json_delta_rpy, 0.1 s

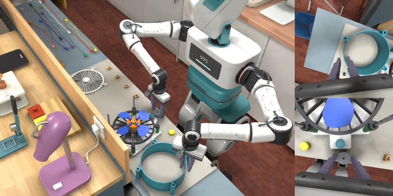R 320 -109 22, 0 0 -100, 2 -100 0, 65. L 466 279 119, 0 0 -100, 47 -88 0, 26. Base. Camera 1010 739 1272, -41 -56 -72, -81 58 1

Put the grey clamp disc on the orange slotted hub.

{"right": {"grip": 0.34}}
